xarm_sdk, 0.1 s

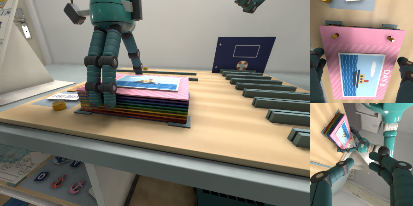R 533 -78 1004, -60 74 -31, -45 2 89, 28, tips 0 -23 145, 12 22 147, -12 22 146. L 403 132 828, 3 -3 -100, 100 1 3, 126, tips 0 81 143, 12 -79 143, -12 -79 144. Base. Head 13 25. Camera 180 21 897, 88 21 -42, 23 -97 0
right.set_servo_cartesian([533.5, -77.7, 1004.3, 109.4, 18.6, -134.6])
right.set_gripper_position(189)
right.move_thumb(0.0, -23.1, 145.4)
right.move_index(11.5, 22.3, 146.5)
right.move_middle(-11.5, 21.8, 146.5)
left.set_servo_cartesian([402.5, 132.4, 827.8, 178.3, 2.0, 90.3])
left.set_gripper_position(850)
left.move_thumb(0.0, 80.7, 142.5)
left.move_index(11.5, -79.2, 143.4)
left.move_middle(-11.5, -79.3, 143.6)
base.move(0.0, 0.0, 0.0)
head.move(13.3, 24.9)

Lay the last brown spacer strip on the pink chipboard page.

right.set_gripper_position(191)
right.move_thumb(0.0, -23.9, 145.3)
right.move_index(11.5, 22.5, 146.5)
right.move_middle(-11.5, 21.8, 146.4)
left.set_servo_cartesian([401.5, 132.2, 832.8, 178.3, 2.0, 90.3])
left.move_thumb(0.0, 79.9, 142.6)
left.move_index(11.5, -79.3, 143.3)
left.move_middle(-11.5, -79.6, 143.4)
base.move(-0.1, -0.1, 0.0)
